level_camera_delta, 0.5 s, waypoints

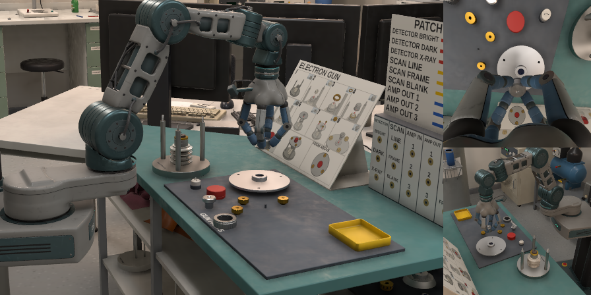R 115 489 1690, -1 100 0, 27 0 96, 27, tips 0 -23 156, 23 0 157, 0 23 157, -23 0 156. Base. Camera 625, 0 29 96, 100 -2 0

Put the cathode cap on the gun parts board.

R594564433500497499486t500510495i483500492m500483492r515500493 B500500500
